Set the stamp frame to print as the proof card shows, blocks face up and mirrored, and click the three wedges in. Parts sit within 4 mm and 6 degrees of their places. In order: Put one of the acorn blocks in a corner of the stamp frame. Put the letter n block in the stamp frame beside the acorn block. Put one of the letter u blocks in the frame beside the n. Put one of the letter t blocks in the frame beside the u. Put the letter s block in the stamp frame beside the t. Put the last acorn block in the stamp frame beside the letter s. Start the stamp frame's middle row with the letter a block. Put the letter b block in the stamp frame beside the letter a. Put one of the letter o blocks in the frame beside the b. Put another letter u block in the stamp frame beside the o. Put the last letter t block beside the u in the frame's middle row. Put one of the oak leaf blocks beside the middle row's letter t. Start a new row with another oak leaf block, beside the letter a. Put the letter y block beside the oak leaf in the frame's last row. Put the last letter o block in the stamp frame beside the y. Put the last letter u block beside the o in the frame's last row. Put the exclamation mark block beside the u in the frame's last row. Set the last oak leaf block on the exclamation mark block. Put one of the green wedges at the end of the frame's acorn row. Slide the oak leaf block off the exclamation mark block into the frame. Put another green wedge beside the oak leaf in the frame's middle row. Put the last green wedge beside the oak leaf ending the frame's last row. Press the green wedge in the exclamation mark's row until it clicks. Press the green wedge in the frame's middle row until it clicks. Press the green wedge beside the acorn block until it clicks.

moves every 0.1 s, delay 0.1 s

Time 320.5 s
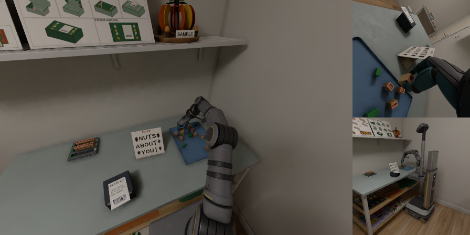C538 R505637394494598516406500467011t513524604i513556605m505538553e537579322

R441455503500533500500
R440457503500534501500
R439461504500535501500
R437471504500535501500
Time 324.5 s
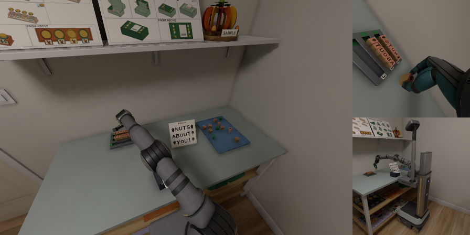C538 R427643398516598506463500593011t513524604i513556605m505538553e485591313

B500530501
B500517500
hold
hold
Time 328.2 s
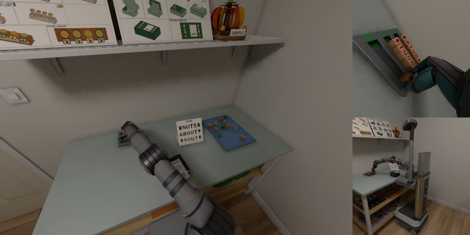C538 R429662399516598508465499593010t513524604i513556605m505538553e480596312

hold
Rt501504499i501495499
Rt499500500i500499500
Rt500499500i500501500
Rt500499500i500502500
R501500500t500498500i500502500
Rt500498500i500502500
Rt500498500i500502500
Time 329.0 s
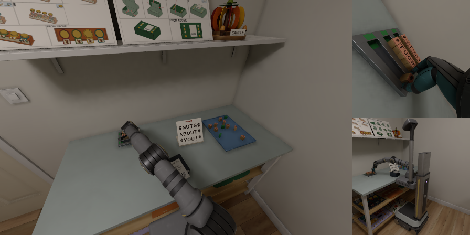C538 R429662399516598508465499594013t513522604i513558605m505538553e480597312

Rt500498500i500502500
R501493500t500498500
R501482500t500498500i500502500
R504473501t500498500i500502500
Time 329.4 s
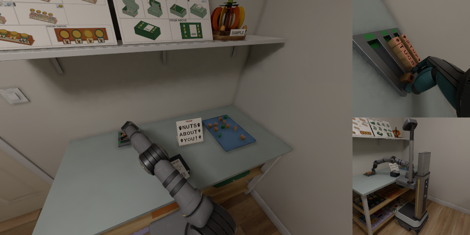C538 R429662399516598508465499594016t513520604i513559605m505538553e480596312

R510471502500502501500i500501500m500499503
R523470505500504501500m500499506
R538466509500506502500m500498506
R552462512500507502500m500500505
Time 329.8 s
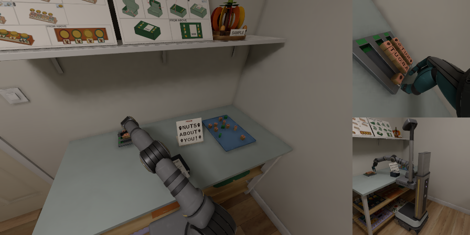C538 R431654399516598507466498594018t513519604i513561605m505537554e482591311

R561460514500509502500m500500504
R565461514500510502500
R567462515501510502500
R568463515501510502500
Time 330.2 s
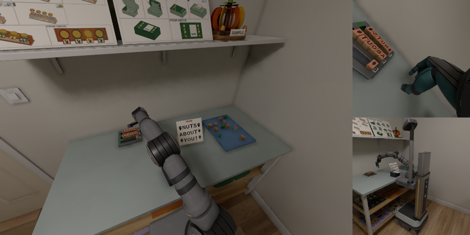C538 R451640404514599506476497597017t513519604i513561605m505536561e491578309

R569464515500510503500
R569464515500510503500
R569465516500510503500m500500501
R570470516501511502500
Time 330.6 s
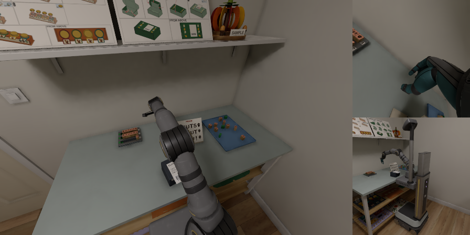C538 R474627410511599505488496599018t513519604i513561605m505536562e501570308

R572477516501511502500
R575486516501511502500
R576492517501511502500
R577496517501512502500
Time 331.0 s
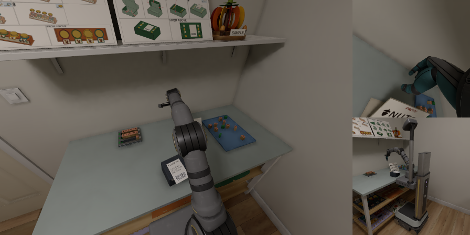C538 R495619415509599505499495600017t513519604i513561605m505536562e510567310

R576498517501512503500
R576499517502511503500
R576503517502511502500
R573513516502511502500
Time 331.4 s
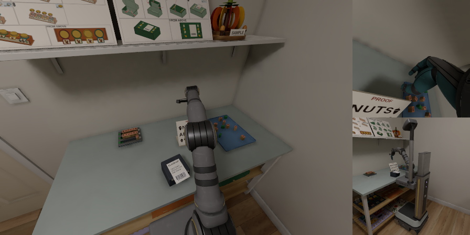C538 R522617421506600505513494599017t513519604i513561605m505536563e518569315

R568528515502510502500
R561542513502509502500
R555551513502508501500
R549554511501508501500
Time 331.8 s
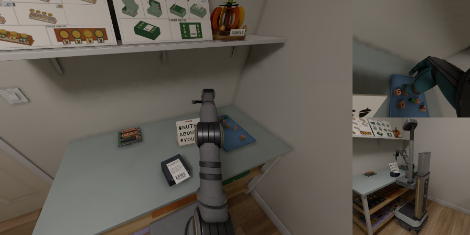C538 R549625427504600507527492596017t513519604i513561605m505536563e527576321

R543551510501507501500
R535542507501505501500
R526531505501504500500
R516519504501502500500
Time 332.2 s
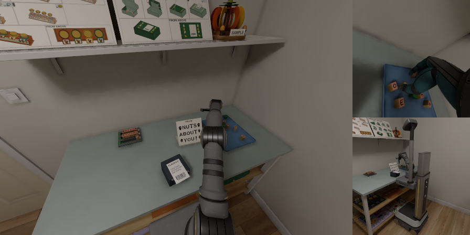C538 R565643431503600507535492593017t513519604i513561605m505536563e534587328

hold
R502503501
hold
hold
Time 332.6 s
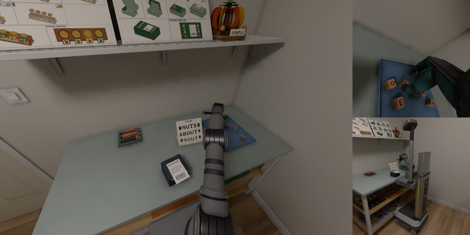C538 R569648432503600508537492593017t513519604i513561605m505536563e536591329

hold
hold
R499499500
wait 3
B500499500
B500491500
B500475500
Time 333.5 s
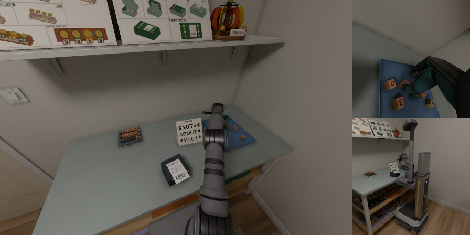C538 R569648432503600508537491593017t513519604i513561605m505536563e536591329

B499459500
B499448500
B499446500
B499451500
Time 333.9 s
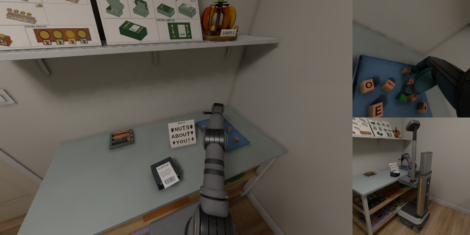C538 R569648432503600508537491593017t513519604i513561605m505536563e534591328

B499464500
B500481500
hold
hold
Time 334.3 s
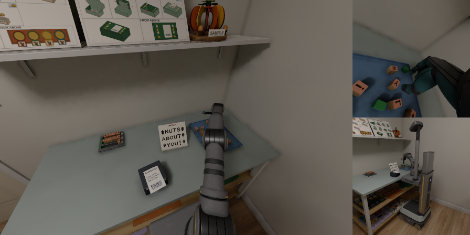C538 R568648432503600508537492593017t513519604i513561605m505536563e535591329

hold
hold
hold
hold
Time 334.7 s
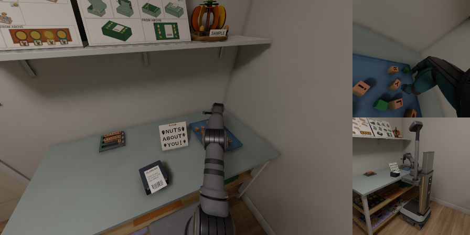C538 R569648432503600508537491593017t513519604i513561605m505536563e536591329

R500508500
R500517500
R500522500
R499520500
R500512500
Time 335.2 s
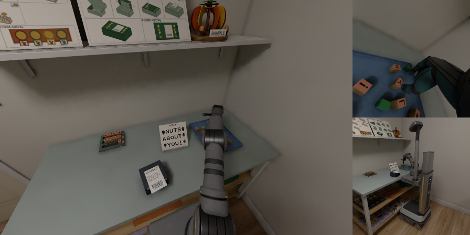C538 R569652432503600508537492593017t513519604i513561605m505536563e536592330

hold
R500501500
hold
hold
R501508501
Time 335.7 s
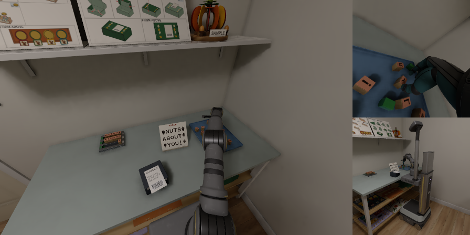C538 R569655432503600508537491593017t513519604i513561605m505536563e536594330

R501516503
R501521503
R501517502t500502500i500497500
R501510500t500504500i500495500
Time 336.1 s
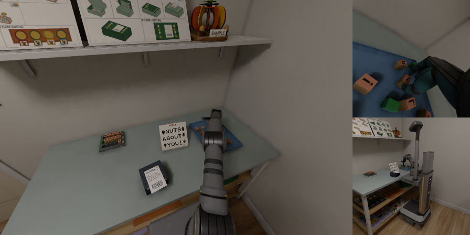C538 R569661433503600508537492593017t513519604i513561605m505536563e537597331

Rt500504500
R500501500t500504500i500495500
Rt500504500i500496500
Rt500502499i500497499
Rt501505499i501494498m500500498
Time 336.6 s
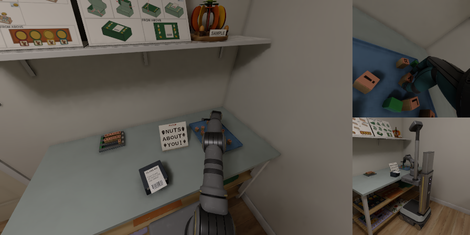C538 R569662433503600508537491593012t513522604i513556606m505536563e537598332

Rt500508498i501491497m500500497
R500498500t501509498
R500493500m500500497
R500485500t501509498m500500497
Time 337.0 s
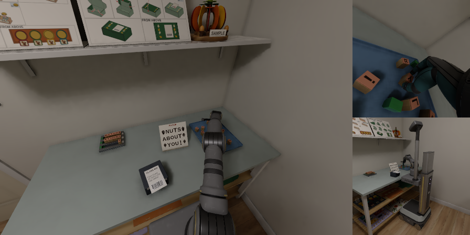C538 R569662433503600508537492593010t513523604i513555605m505536560e537598332

R500474500
R500466499500499500500m500500497
R502466491500495500500
R503473481500491500500
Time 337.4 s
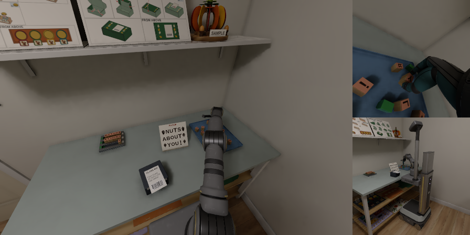C538 R569654433503600508536491593010t513523604i513555605m505536556e537595331

R506482465500484501500m500500498
R506489452499478501500
R508493441499473501500
R507496437499471500500m500501499
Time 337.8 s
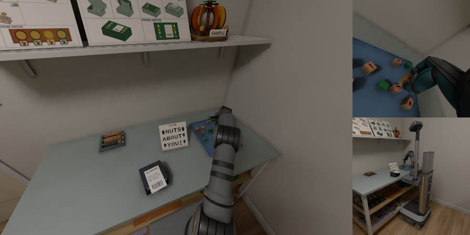C538 R571648420501600508518492598010t513523604i513555605m506536554e542581322

R508498435499470500500
R507500436499470500500
R507503440499472501500
R507506447500475501500
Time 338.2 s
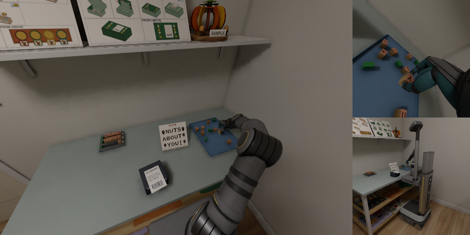C538 R574647398500600507483493598011t513523604i513555605m506537553e556570305

R505511459500480501500
R504513472500486501500
R502511485499492501500
hold
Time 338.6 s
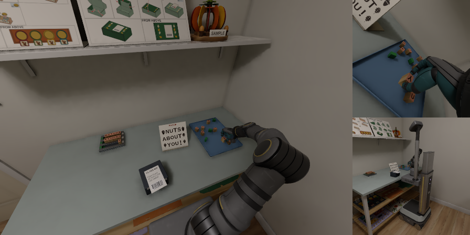C538 R576651385498600508461492592011t513523604i513555605m506537553e563569295

R500502498
hold
R500500500
R500501501
R501511501499500499500
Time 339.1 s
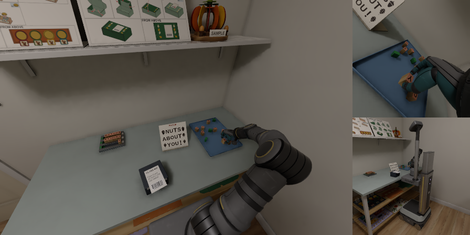C538 R576652383497600507460493591011t513523604i513555605m506537553e564570294

R501521500498500499500
R500526500498500499500
R500524500
R499519501
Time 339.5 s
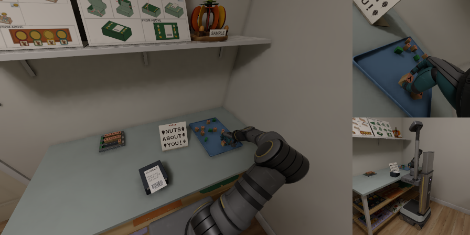C538 R577657383498600505460494591011t513523604i513555605m506537553e566572296

R500513501t500507498i501494499m500500499
R499507501t500502500i500498500m500500499
Rt500499500i500501500m500500501
Rt500498500i500501500m500500501
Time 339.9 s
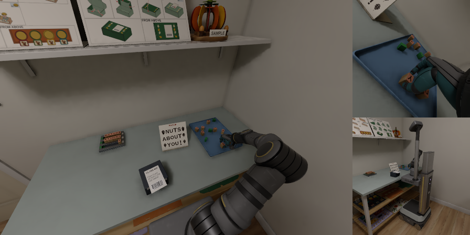C538 R576663384498600505460495591012t513522604i512556605m506537553e568575297

Rt500498500i500502500
R500500500t500498500i500502500
Rt500498500
Rt500498500i500502500m500499503
Rm500500505
Ri500502500m500500505
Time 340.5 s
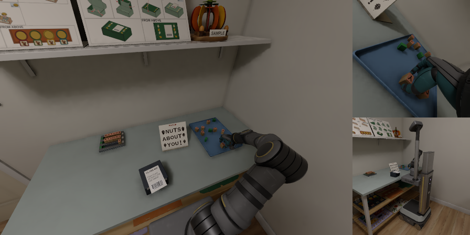C538 R576663383498600505460495591016t512519604i512559605m506537555e568575297

R500498500m500500505
R500487500m500499503
R500476500500501500500m500500503
R499476501500505500500t500499500
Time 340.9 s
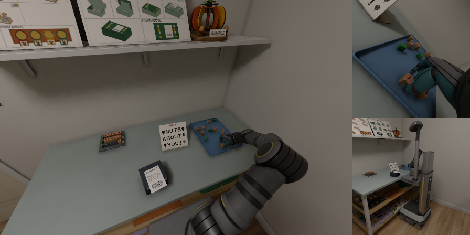C538 R576662383498600505460495591017t512519604i512561605m506536560e567574297

R499487501499510501500
R499496501499519503500
R500500500499526504500
R499500500499532504500
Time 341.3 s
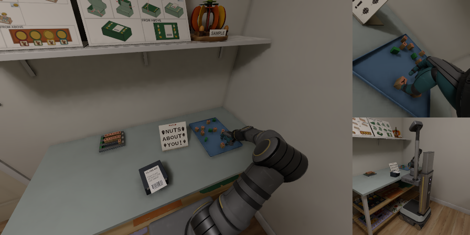C538 R576656384497600504474495596018t512518604i512561605m506537562e564570295

R499500500499534504500
R500500500499536505500
R500500500500536505500
R499500500500536505500
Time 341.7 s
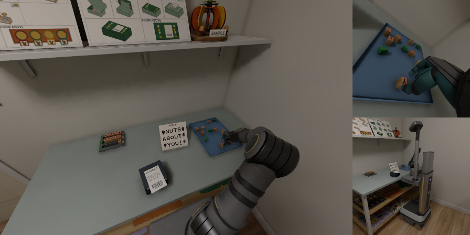C538 R576656383493600505515496599018t512518604i512561605m506537562e556565296

R499500500501536504500
R499500499501536504500
R499500499502536504500
R499500499503536504500
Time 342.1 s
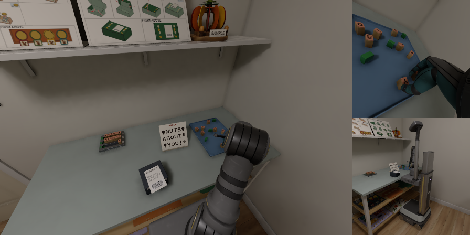C538 R576656383490599510555497583018t512518604i512561605m506537562e542561301

R499500500503536503500
R500500500503536503500
R500499500503536502500
R499498500504536501500
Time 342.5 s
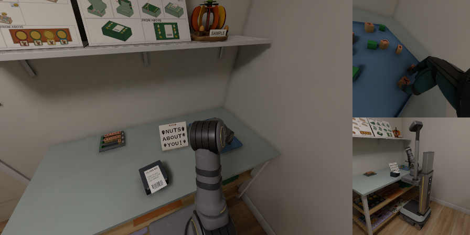C538 R576656383491598518585498553018t512518604i512561605m506537562e521565309

R498498500504536501500
R498498501505536500500
R499499500505536500500
R499500500505537500500
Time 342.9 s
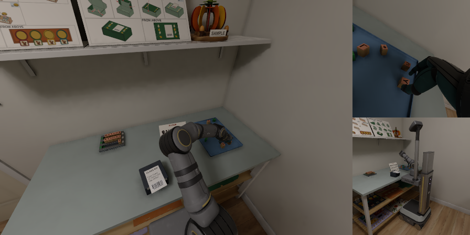C538 R576656383499597526599498512018t512518604i512561605m506537562e499580317

R498500500505537500500
R498501500505537499500
R498501500505536498500
R499501500505536498500
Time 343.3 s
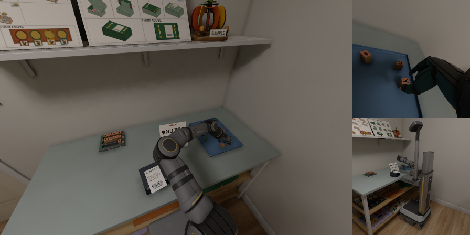C538 R575656383509595529597499474018t512518604i512561605m506537562e489597321

R499500500505536498500
R499500500504537497500
R498500500504536497500
R498500501503534497500
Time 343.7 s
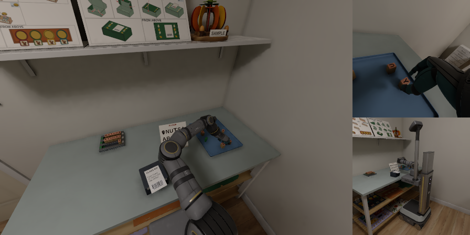C538 R575656383526593527573499431018t512518604i512561605m506537562e492607325

R499500501503530497500
R499500501502524498500
R500500500501517498500
R500499500501509499500
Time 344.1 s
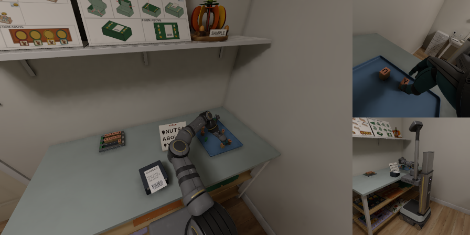C538 R575656383537591518545500411018t512518604i512561605m506537562e501612330

hold
hold
R500500500
hold
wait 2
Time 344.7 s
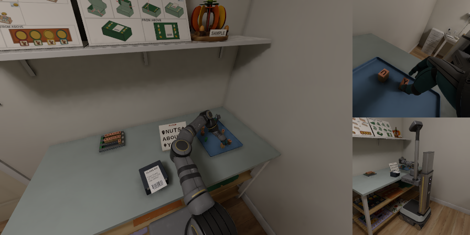C538 R575656383539591517540500408018t512518604i512561605m506537562e504612331

R502508500
R503516499500501500500
R503520499
R502516500t500503500i500498500
R501509500t500505500i500495500
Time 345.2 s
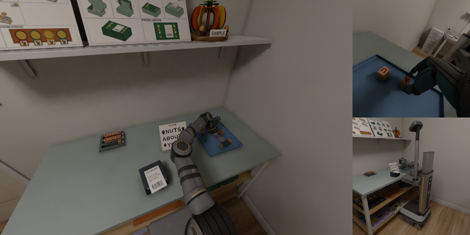C538 R576660383539591517540500408018t512518604i512561605m506537562e504614332

R500504500
Rt500504500i500495500
Rt500502500i500498500
Rt501503499i501496499
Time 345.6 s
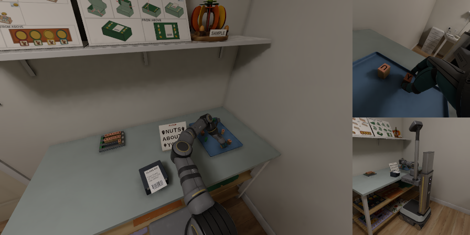C538 R576662383539590517539500408012t512522604i512557605m506537562e504615332

Rt501508498i501492498m500500497
Rt501509498i501491498
R500499500t500509498i501491498
R501493500m500500497
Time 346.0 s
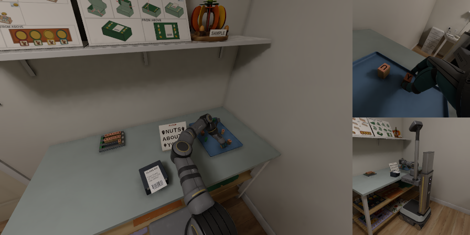C538 R576662383539591517539500408011t513523604i513555605m506537560e504615332

R501485500t501509498
R501474500m500500497
R499466500
R494466500500497500500m500500497e492488496
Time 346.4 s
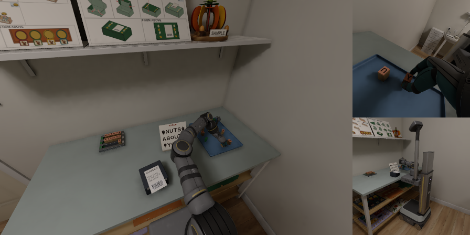C538 R576658383539591517540500408011t513523604i513555605m506537557e504613332

R486469500501493499500
R472469500502486497500
R459464500503480495500m500501498
R447460500503474494500
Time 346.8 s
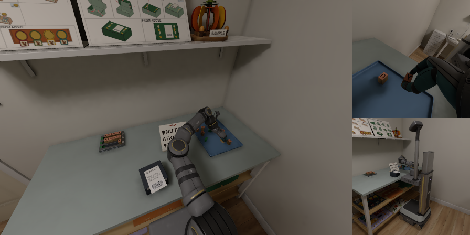C538 R572647383539590521546501411011t513523604i513555605m506537554e498609329

R441460500504471494500
R438461500505469494500
R438462500506468495500e454487442
R438463500506468496500
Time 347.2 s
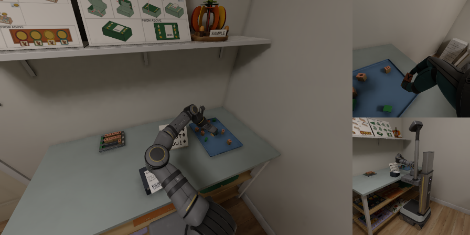C538 R552633384535586538573500431011t513523604i513555605m506538553e479602313

R437465500505468497500
R435469501505467497500
R434474502505466498500
R433483502505465499500
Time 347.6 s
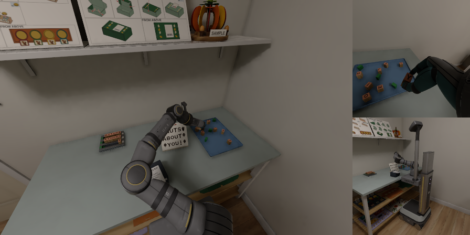C538 R530620384520581555594500465011t513523604i513555605m506538553e468597293

R432490502505465500500
R431497502504464500500
R431499503503464500500
R431500503501464500500
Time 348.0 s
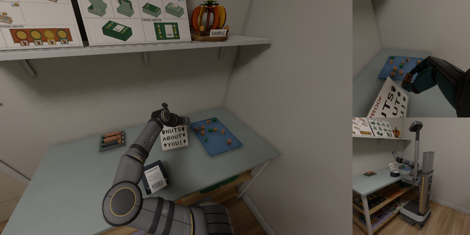C538 R505616385496577563600500506011t513523604i513555605m506538553e466592275

R431501504500464501500
R431503504499464501500
R431506505499463500500e519470495
R431512505498464499500
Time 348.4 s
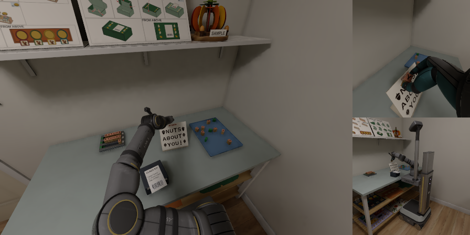C538 R483616385473577558590500543011t513523604i513555605m506538553e470583266

R431518506497464498500
R432524506497465497500
R433526506497465497500
R433527505497465496500
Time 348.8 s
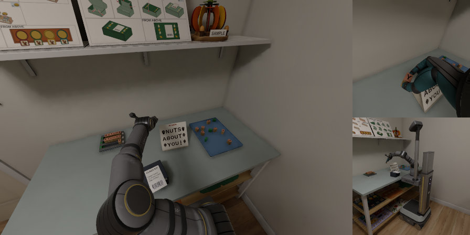C538 R458621386453579539564500577011t513523604i513555605m506538553e476574270

R433527506497465495500
R432527506498466494500
R432528506498466494500
R432530506499466493500
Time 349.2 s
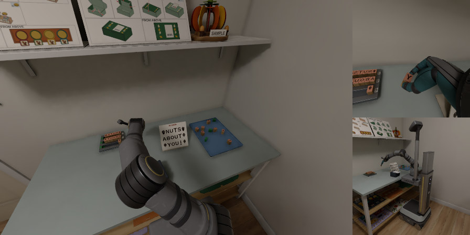C538 R434631386447583515527500596011t513523604i513555605m506538553e480572285

R434531506500466493500
R441531506500470493500
R450530505500474495500
R465526504500481496500
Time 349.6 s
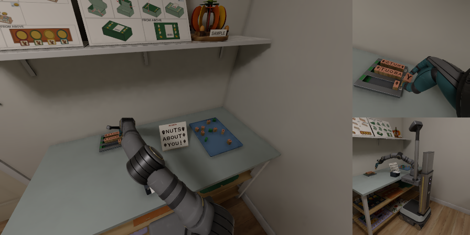C538 R407642387455589493483499599011t513523604i513555605m506538553e477585300

R478521503500488498500
R490513502500494499500
R496507501
hold
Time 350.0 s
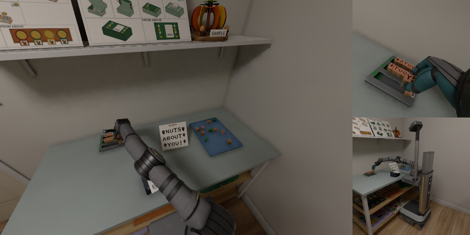C538 R397650387461591485465500594011t513523604i513555605m506538553e477601310

hold
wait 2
R501499501
R501504501501500501500
R502512500503501501500
